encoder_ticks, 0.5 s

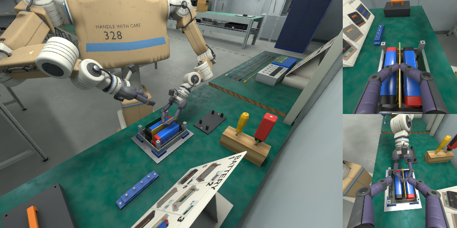R joints 66 25 -65 94 -67 12 138, 351 -3 242, -19 74 -64, 97 26 0, 35, tips 0 -26 146, 0 26 147. L joints 18 32 -40 107 -49 -25 128, 357 63 103, 30 -71 -64, -93 -37 -2, 0, tips 0 7 145, 0 -7 146. Torso joints 598. Base. Camera 845 -131 578, -70 33 -63, 41 91 2
2796,2338,1307,3116,1283,2186,3620,35,0,-26,146,0,26,147,2249,2409,1597,3263,1492,1769,3504,0,0,7,145,0,-7,146,598,0,0,2048

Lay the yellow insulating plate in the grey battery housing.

2796,2338,1307,3115,1283,2186,3620,35,0,-26,146,0,26,147,2240,2405,1593,3243,1508,1777,3478,0,0,-2,141,0,6,139,598,0,0,2048
